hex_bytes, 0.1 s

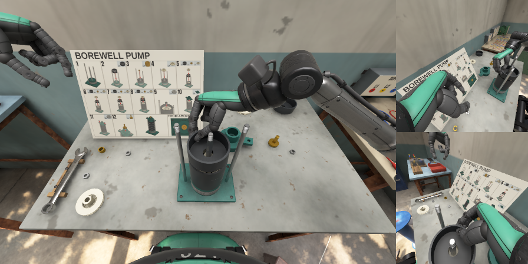R -5 280 220, -42 84 -34, -64 0 77, 0, tips 15 39 123, 23 49 124, 6 49 124, -10 43 56, -22 42 51. L -287 165 281, 44 84 -32, -58 -1 -82, 16, tips 15 -25 124, 16 -69 126, 6 -43 74, -10 -40 66, -22 -40 59. Base. Head 0 45. Camera 474, 0 78 63, 100 0 0

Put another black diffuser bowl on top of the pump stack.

7F37FC802800800800FFF800800800800800800800800800800800800800800800800800800800800800D57800800800800800800800800800800800800800800800800800800800800
